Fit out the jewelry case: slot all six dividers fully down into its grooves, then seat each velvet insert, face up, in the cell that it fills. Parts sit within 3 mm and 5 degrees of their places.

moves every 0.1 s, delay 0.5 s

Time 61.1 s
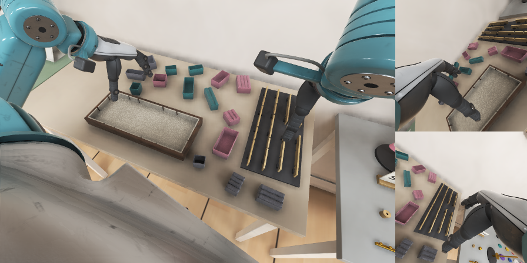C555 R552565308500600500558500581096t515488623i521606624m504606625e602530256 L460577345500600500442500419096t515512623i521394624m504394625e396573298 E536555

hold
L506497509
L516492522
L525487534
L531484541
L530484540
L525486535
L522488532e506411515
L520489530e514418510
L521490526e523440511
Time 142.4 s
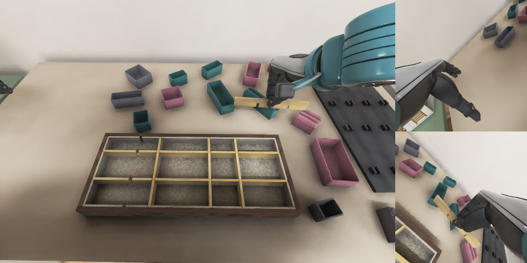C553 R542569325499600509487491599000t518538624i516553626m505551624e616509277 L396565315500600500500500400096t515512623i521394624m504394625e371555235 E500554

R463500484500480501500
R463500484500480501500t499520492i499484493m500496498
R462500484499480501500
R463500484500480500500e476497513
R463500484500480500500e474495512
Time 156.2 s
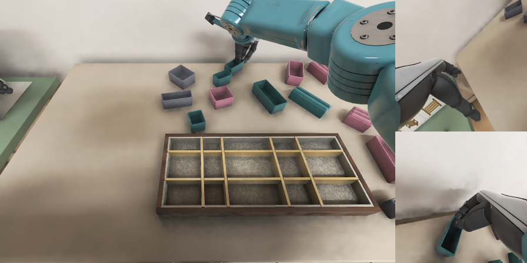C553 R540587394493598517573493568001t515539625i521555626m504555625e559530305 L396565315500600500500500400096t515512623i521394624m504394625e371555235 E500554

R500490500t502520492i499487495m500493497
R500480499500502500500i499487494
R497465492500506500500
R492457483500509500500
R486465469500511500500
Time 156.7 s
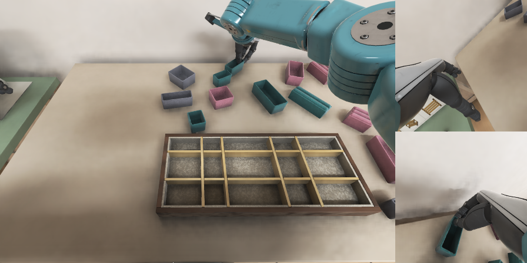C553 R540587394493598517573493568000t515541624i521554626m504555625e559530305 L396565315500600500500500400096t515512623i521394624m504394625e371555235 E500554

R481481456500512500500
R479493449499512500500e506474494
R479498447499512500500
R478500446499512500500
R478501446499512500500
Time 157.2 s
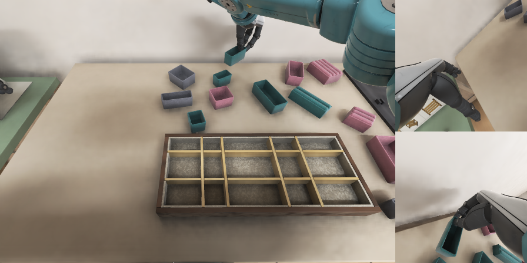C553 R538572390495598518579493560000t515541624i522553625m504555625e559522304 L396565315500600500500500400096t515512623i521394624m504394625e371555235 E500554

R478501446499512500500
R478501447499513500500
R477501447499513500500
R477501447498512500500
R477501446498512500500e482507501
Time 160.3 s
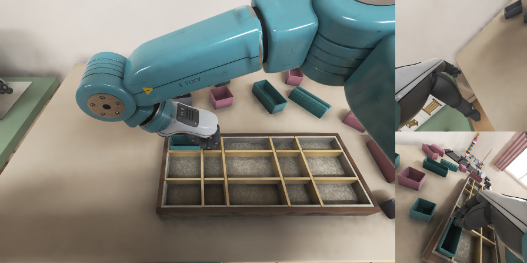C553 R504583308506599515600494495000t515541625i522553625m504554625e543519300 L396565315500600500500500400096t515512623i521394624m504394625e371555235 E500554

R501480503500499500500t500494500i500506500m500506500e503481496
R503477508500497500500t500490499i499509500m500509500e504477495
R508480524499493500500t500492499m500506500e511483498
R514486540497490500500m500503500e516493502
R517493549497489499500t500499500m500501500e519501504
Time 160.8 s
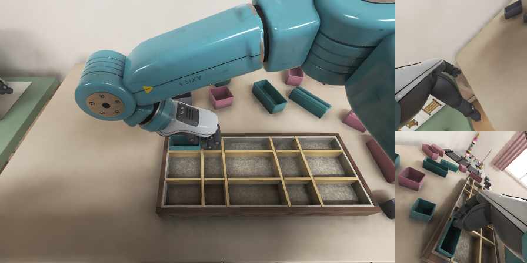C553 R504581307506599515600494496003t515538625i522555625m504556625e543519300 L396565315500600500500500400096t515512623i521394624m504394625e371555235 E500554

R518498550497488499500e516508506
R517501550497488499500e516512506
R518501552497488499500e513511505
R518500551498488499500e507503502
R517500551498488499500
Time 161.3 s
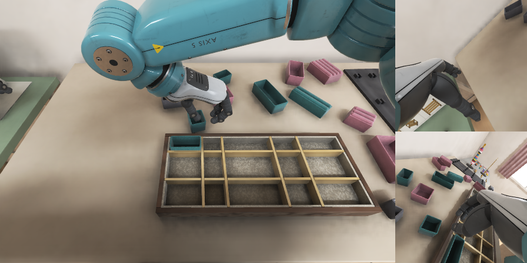C553 R507572317505599513600495505020t515529624i521564625m504564625e547511299 L396564315500600500500500400096t515512623i521394624m504394625e371555235 E500554

R516500551499488499500
R517501551499488499500e500517504
R517502551498487499500e496525505
R516505549498488499500e489527503
R512511538499490498500e487523500
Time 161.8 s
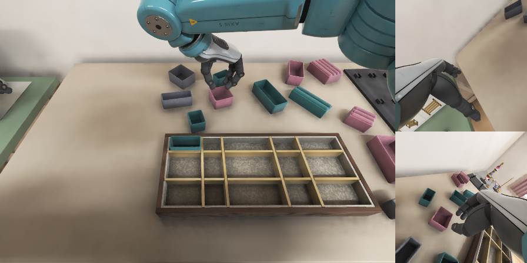C553 R518572346504600507596494528021t515529624i521565625m504565625e554515302 L396564315500600500500500400096t515512623i521394624m504394625e371555235 E500554

R508515525500492498500e490518500
R504511513
hold
hold
hold
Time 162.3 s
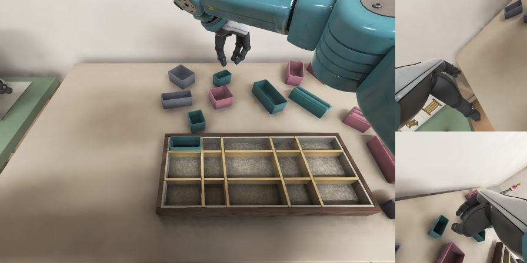C553 R527573372505600503588494548021t515529624i521565625m504565625e551524303 L396564315500600500500500400096t515512623i521394624m504394625e371555235 E500554

hold
hold
R499501500
hold
hold
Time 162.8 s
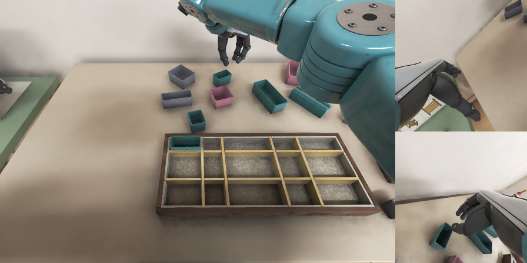C553 R528576377507600504585493552021t515529624i521565625m504565625e548528303 L396564315500600500500500400096t515512623i521394624m504394625e371555235 E500554

hold
R499514500t500505500i500496500m500496500
R499527499
R499527499i500495500m500496500e500518501
R500518500500501501500t500504500i500495500m500496500e499515500
R500509500i500495500m500496500
R500503500500500500500t500503500i500495500m500495500
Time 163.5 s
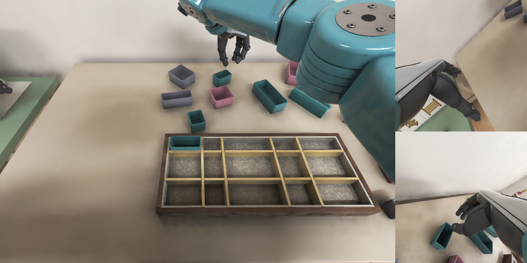C553 R528577377506600504585492552020t515529624i521564625m504565625e548528303 L396564315500600500500500400096t515512623i521394624m504394625e371555235 E500554

Rt500504500i500495500m500495500
Rt500504500i500495500m500495500
Rt500504500i500496500m500495500
Rt500503499i499497499m500499500
Rt501511496i499493497m500498498
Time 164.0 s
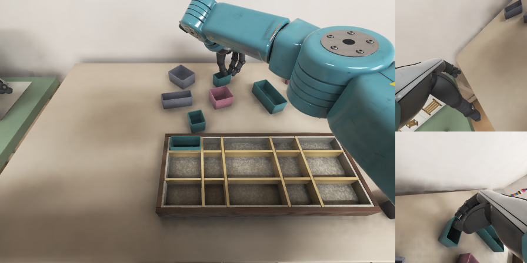C553 R527587376506600504585493552006t515536624i521557625m504558625e548535303 L396564315500600500500500400096t515512623i521394624m504394625e371555235 E500554

R500499500t502518492i499489494m500496496
R500491500t502519492i499488494
R501481499500501500500i499487495m501493497
R503467494500504500500
R506459488500508500500
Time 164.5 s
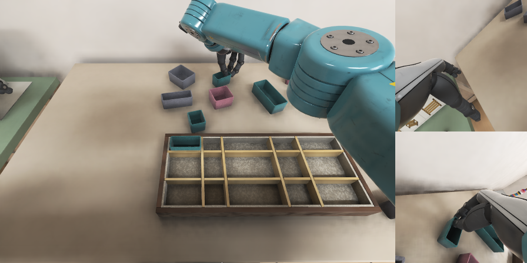C553 R528587376506600503585493552000t515538625i521553626m504553626e547535303 L396565315500600500500500400096t515512623i521394624m504394625e371555235 E500554

R512465475500509500500m500493497
R517478463500509500500e543475502
R522489456500509500500e546473499
R523496452499510500500e541471494
R523500451498510500500e535472491
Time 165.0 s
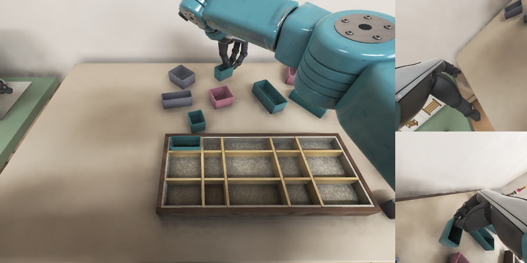C553 R528580375506600503587493550000t515540624i522552625m505554625e549531303 L396565315500600500500500400096t515512623i521394624m504394625e371555235 E500554

R524501451498511500500e529470488
R524501450498511500500e526468485 Le500498500
R523500450499510500500e522466482
R523501451498510500500e518466480
R524501451498511500500e517469479
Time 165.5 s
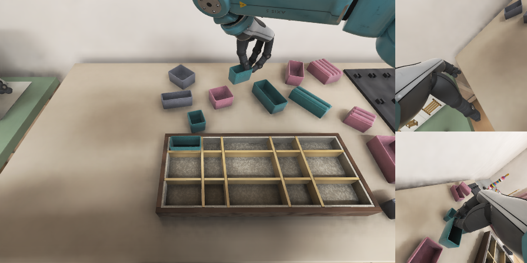C553 R538568354506600504594493533000t515540624i523551625m504553625e568517303 L396564315500600500500500400096t515512623i521394624m504394625e371555235 E500554

R524501450499511500500e521481482
R523503452499510500500e523490485
R518508462499509500500
R512512473498507500500
R506510486
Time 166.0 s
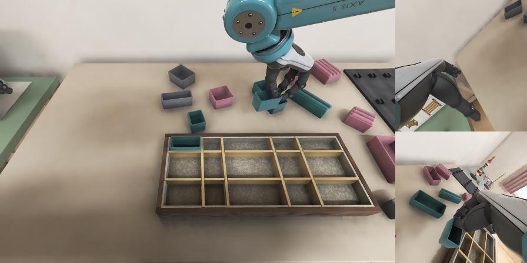C553 R550569328507600502598493516000t515540624i523551625m504553625e582500294 L396564315500600500500500400096t515512623i521394624m504394625e371555235 E500554

hold
R500501499
Rt503518493i497488494
R500501500500501500500
R500507501499505498500
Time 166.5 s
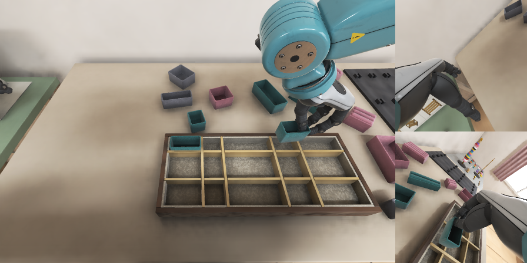C553 R560572309507600500600493501000t515540624i523551625m504553625e591495288 L396564315500600500500500400096t515512623i521394624m504394625e371555235 E500554

R499515501499509496500
R499518501499507497500
R500518500
R501516499
R500515499
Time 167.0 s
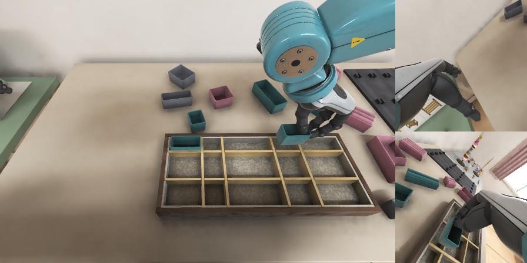C553 R560573308507600499600493500000t515540624i520552625m504553625e592496288 L396564315500600500500500400096t515512623i521394624m504394625e371555235 E500554

R498510500
hold
Rt503515494i500485494m500490495
hold
R499501500
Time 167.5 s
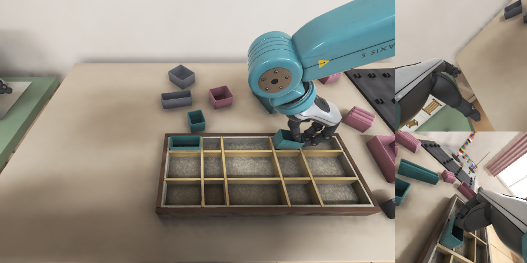C553 R560582308511599497599489492000t515541623i520553626m504554626e588501293 L396564315500600500500500400096t515512623i521394624m504394625e370555235 E500554

R499495500
R499487500
R499480500
R500478500
R500480500
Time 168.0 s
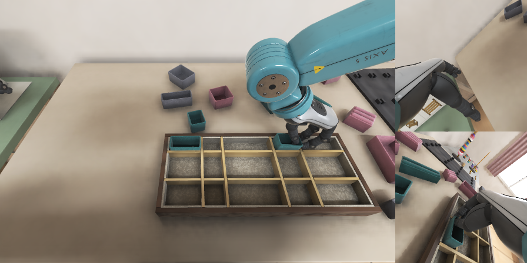C553 R560583308511599497599489492000t516541624i523552626m504555626e587502293 L396564315500600500500500400096t515512623i521394624m504394625e370555235 E500554

R500485500e500490494
R500492500
R500497500
hold
hold
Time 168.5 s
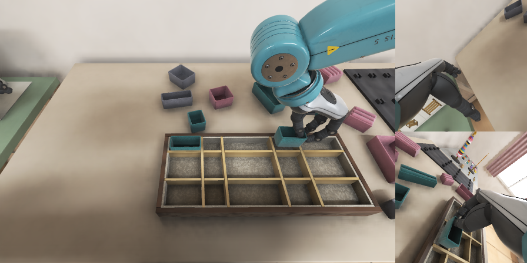C553 R560576308510599498599490492000t516539624i523551625m503553625e589499291 L396564315500600500500500400096t515512623i521394624m504394625e371555235 E500554

hold
R500509500500499498500
R500518500500497497500
R500521500
R500519499500499499500
R500516499t501518493m501493496
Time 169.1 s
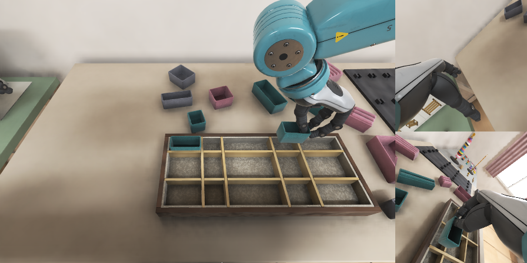C553 R560572308510599497599490492000t516539624i523551625m503553625e589496289 L396565315500600500500500400096t515512623i521394624m504394625e371555235 E500554

R500514500
R500508500
hold
hold
hold
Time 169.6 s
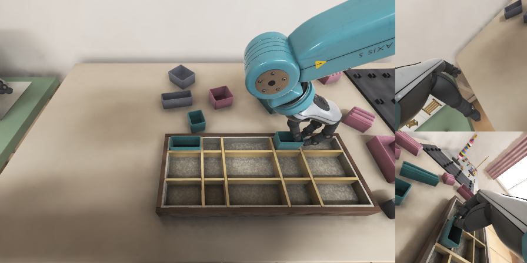C553 R560581308514599498599486495000t516539624i523551625m503553625e587500293 L396564315500600500500500400096t515512623i521394624m504394625e371555235 E500554

R500502500t500509497i498493497m500497498
R499502500t500499500i500499500m500499500
Ri500501500m500501500
R499500500t500499500i501502500m500502500
R499496500t500499500i500502500m500503500
R499488501t500498500i500503500m500503500
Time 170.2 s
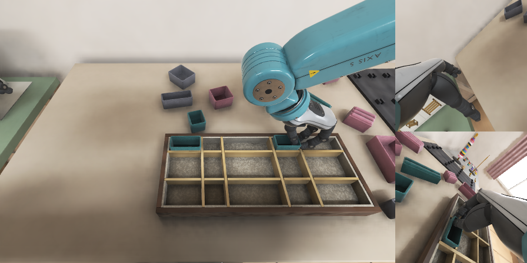C553 R560583308514599498599486495000t516539624i523551625m504553625e586502294 L396565315500600500500500400096t515512623i521394624m504394625e371555235 E500554

R502479503500499500500t500491500i500510500m500509501
R506475508501498501500t500486500i499516500m500514501
R516480523502496501500t499483500i499518500m500514500e515490488
R525488538503494501500t499482500i499518500m500515500e519496489
R531495545503493502500t500482500i499518500m500517500e522503491
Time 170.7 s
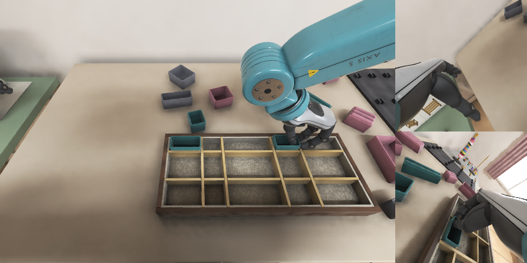C553 R560583308513599498599486495003t516537624i523554626m504555625e586502294 L396565315500600500500500400096t515512623i521394624m504394625e371555235 E500554

R533498547503492502500t500482500i499518500m500519500e520506493
R533499547504492502500t500485500i499515500m500517500
R532500547504492502500t500491500
R532501547504493502500
R533501547504493502500e515517499
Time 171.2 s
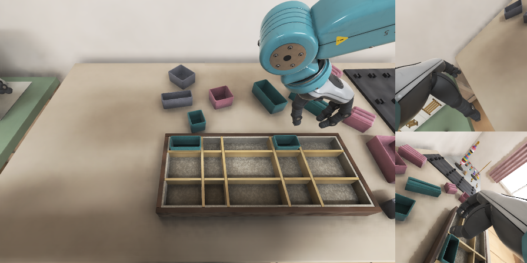C553 R564573315512599500599488499035t515521624i522572626m504570625e592498289 L396564315500600500500500400096t515512623i521394624m504394625e371555235 E500554

R533500547504492503500e513519501
R533501548504492503500e511522503
R532501548504492503500e505521506 Le500500500
R533501547504493502500
R532502547504493502500
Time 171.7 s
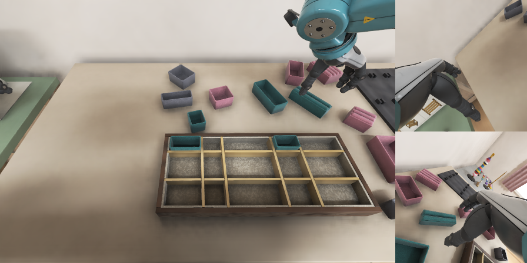C553 R582572342507600507599492513082t515498625i521595626m504595625e601502286 L396564315500600500500500400096t515512623i521394624m504394625e371555235 E500554

R530504546504492503500
R524510536503493503500
R516515524503495501500
R508511512
R502505505
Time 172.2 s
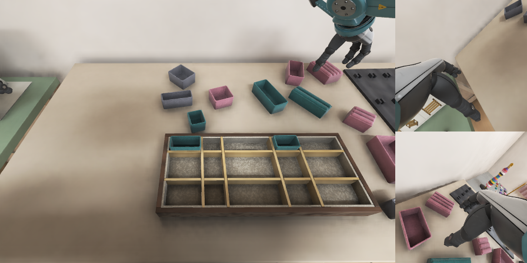C553 R599572367500599513597496526082t515498625i521595626m504595625e604512289 L396564315500600500500500400096t515512623i521394624m504394625e371555235 E500554

hold
hold
R499515500t500502500i500499500m500497500
R500527501500500501500t500507500i500493500m500492500
R500528501t500511500i500490500m500488500
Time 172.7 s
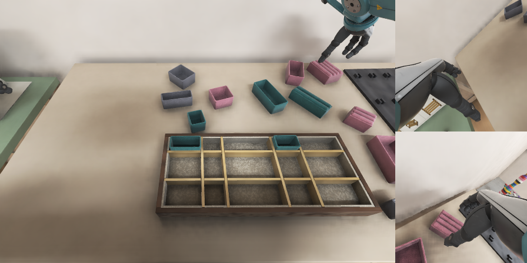C553 R610577383495599516594499535082t515498625i521595626m504595625e599520294 L396564315500600500500500400096t515512623i521394624m504394625e371555235 E500554

R499518501t500510500i500490500m500488500
R499508500t500510500i500490500m500488500
Rt500510500i500490500m500493500
Rt500499500i500501500m501500500
Rt500504499i500501499m501499499
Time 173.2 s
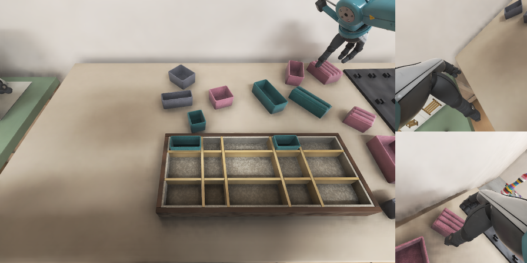C553 R610583384495599516594499535076t515501625i521593626m504592625e599523295 L396564315500600500500500400096t515512623i521394624m504394625e371555235 E500554

Rt500509499i500497499m500497499
R500499500t500512499i500494499m500495499
R500492500
R500482499500502500500t500513499i500491500m500492499
R498469496500510500500m500491499
R495460490500519500500t501514499i500492499m500492499
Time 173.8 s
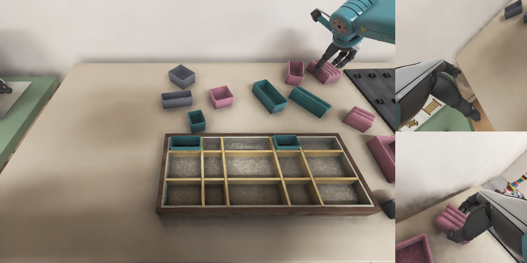C553 R610587384495598517594499535056t515510625i521582626m504580625e599526295 L396564315500600500500500400096t515512623i521394624m504394625e371555235 E500554

R490464479500524500500
R486474468500525500500
R484486460499525500500
R482495456499525500500
R481500455499525500500
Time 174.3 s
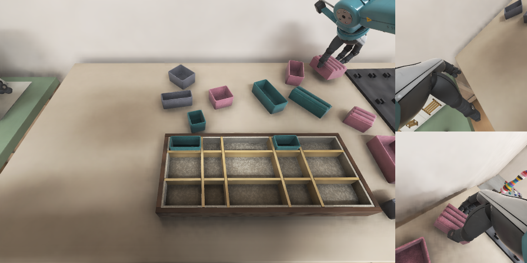C553 R609580383496598517596499529053t515511624i521580626m504579625e598523295 L396564315500600500500500400096t515512623i521394624m504394625e370555235 E500554

R481500455499525500500e505491494
R481500455499526500500e503493496
R481500455499526500500e504495496
R481501456499525500500e501490495 Le500499500
R481501455498525500500e502490494
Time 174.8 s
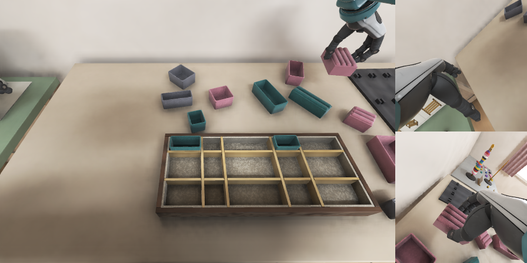C553 R602569366503598518599500485053t516511624i521579625m504579626e599513293 L396564315500600500500500400096t515512623i521394624m504394625e371555235 E500554

R481500455498525501500e502489494
R481500455499526501500e505490492
R481500455499526501500e506490491
R481501456499525500500
R481501456499525500500
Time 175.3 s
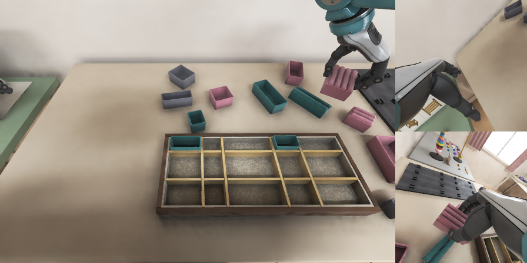C553 R593569343511598515582500443053t516511624i521579625m504579626e601509290 L396564315500600500500500400096t515512623i521394624m504394625e370555235 E500554

R481501455499526501500
R481502455499526501500
R482504458499525501500
R486510467498521501500
R491514478498516501500
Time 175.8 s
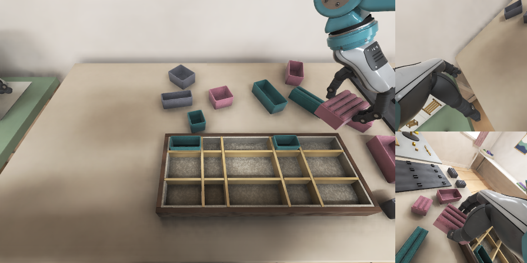C553 R583569320516598509549500413053t516511624i521579625m504579626e604504286 L396564315500600500500500400096t515512623i521394624m504394625e371555235 E500554

R496510489499509501500
R498504496
hold
hold
R501505500494499504500
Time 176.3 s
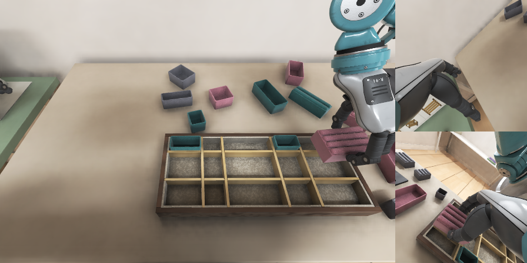C553 R574570298518598501508500400053t516511624i521579625m504579626e611504280 L396564315500600500500500400096t515512623i521394624m504394625e371555235 E500554

R502510500490499508500
R502511500492499507500
R501509500
R501506501
R502503503501500499500
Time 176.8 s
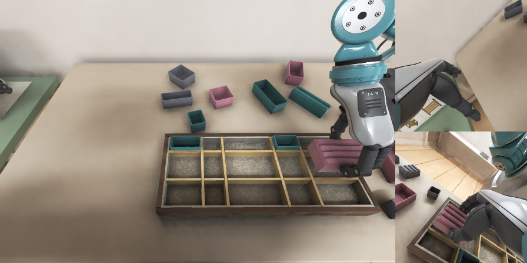C553 R573573295517599499500499400053t516511624i521579625m504579626e612506279 L396564315500600500500500400096t515512623i521394624m504394625e371555235 E500554

R501504501504500497500
R499506498507500495500
R498509496507500496500
R498510497504500498500
R499509499
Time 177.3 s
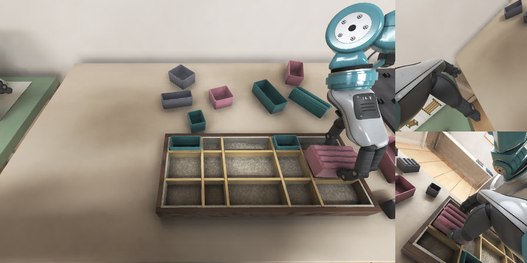C553 R573578295509599489502489401053t516511624i521579625m504579626e613510281 L396564315500600500500500400096t515512623i521394624m504394625e371555235 E500554

R499506500
hold
R500503500
hold
hold
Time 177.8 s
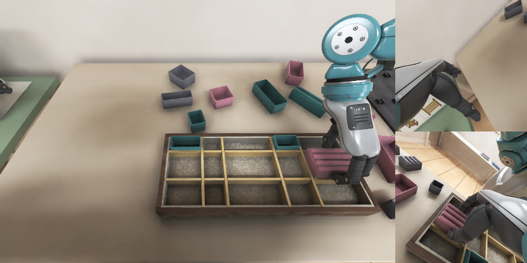C553 R573582294515599498502498400053t516511624i521579625m504579626e613510281 L396564315500600500500500400096t515512623i521394624m504394625e371555235 E500554

Rt500507500i500497500m500497500
R500504501t500501500i500501500m500500501
Rt500499500m500501500
R500502502t500499500i500502500m500502500
R500497502t500499500i500502500m500503500
R500490501t500498500i500503500m500503501
R500481502501503500500t500494499i500508500m500509500
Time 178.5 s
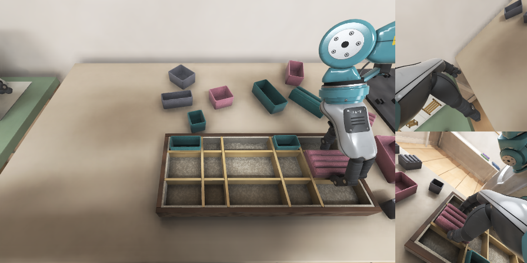C553 R573583294515599497502497400054t516510625i521579625m504579625e613511281 L396564315500600500500500400096t515512623i521394624m504394625e371555235 E500554

R501476507500508501500t500496500
R502480521500516504500
R503487532500520505500
R503494524500514504500t500501500
hold
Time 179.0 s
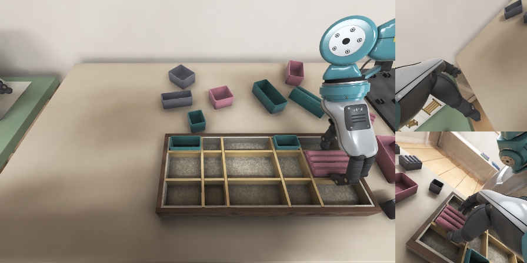C553 R573582295515599498502497400058t516508625i521581625m505581625e613510281 L396564315500600500500500400096t515512623i521394624m504394625e371555235 E500554

R500499500501501500500
hold
hold
R501501518500510502500t499503500i500496500m499497500e496502505
R502501536501521505500t499508500i500490500m499492500e494503507
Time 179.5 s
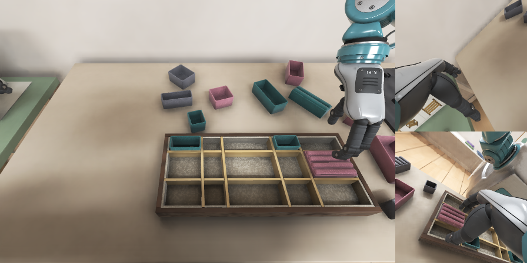C553 R574572305508600495478497402071t516504625i521589625m505590625e614509280 L396564315500600500500500400096t515512623i521394624m504394625e370555235 E500554

R503501544502526506500t500512500i500487500m500488500
R504500544503526506500t500511500i500488500m500488500
R504500543503526506500t500510500i500488500m500488500
R504500543504526505500t500510500i500489500m500489500
R503500543505526505500t500510500i500496500m500490500
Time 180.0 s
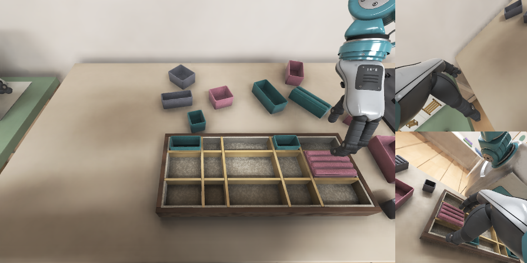C553 R574572305508600495476497403070t516505624i521589625m505590625e614509280 L396564315500600500500500400096t515512623i521394624m504394625e371555235 E500554

R503500543506526504500t500508500i500496500m500496500
R503501543506526504500t500504500m500497500
R502501543506526504500t500501499i500498500m500499500
R502500543506527503500t500506498i499496499m500497499
R502500543507527502500t500502500i500499500m500501500
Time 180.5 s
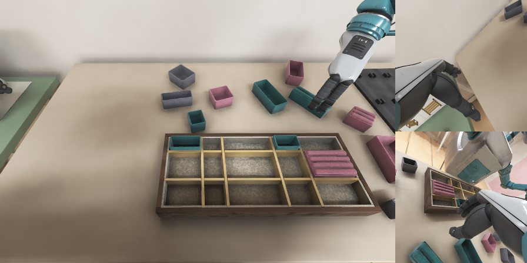C553 R575572330494600499432495427034t515521625i521569625m504571625e610514285 L396564315500600500500500400096t515512623i521394624m504394625e370555235 E500554

R502500543507526502500t500505499i500497499m500499500
R502500543507526502500t501508499i500495499m500498500
R501503543507526501500t500498501i500502501m500500501
R501506540507526500500
R500511531506522500500i500504501e498501500
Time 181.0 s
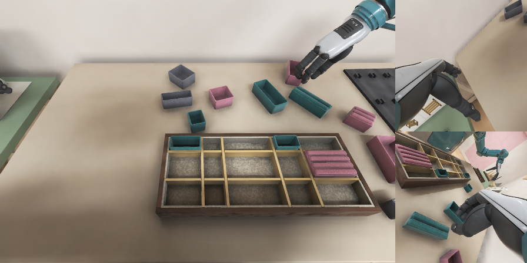C553 R576572351490599511408495461022t515528624i521565625m504565625e606519290 L396564315500600500500500400096t515512623i521394624m504394625e371555235 E500554

R501514520505516499500e502499497
R500510509504509499500t500499500
hold
hold
hold
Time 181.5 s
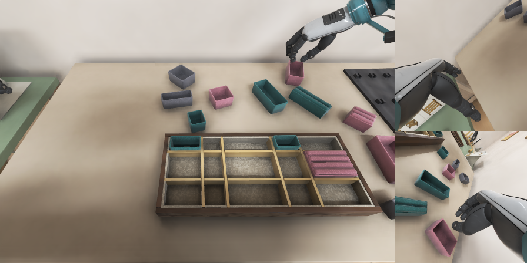C553 R577573376497596527401494512017t515532624i521564625m504564625e601523294 L396564315500600500500500400096t515512623i521394624m504394625e371555235 E500554

R500515501t500506500i500494500m500494500
R500528501500501500500
R500528500i500494500m500494500
R500517500t500505500i500494500m500494500
R500508500t500505500i500494500m500494500
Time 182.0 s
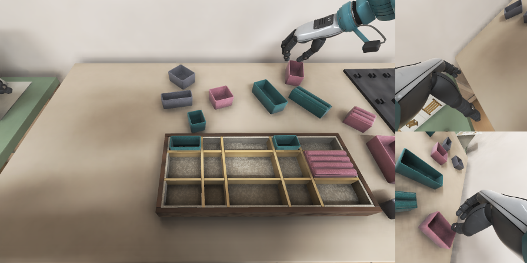C553 R577577381502595532404493527020t515529625i521565626m504565626e602522293 L396564315500600500500500400096t515512623i521394624m504394625e371555235 E500554

Rt500505500i500493500m500494500
Rt500505499m500495499
Ri500496498m500498498
Rt501512495i499492496m500496497
R500499500t502519492i499489494m501495496
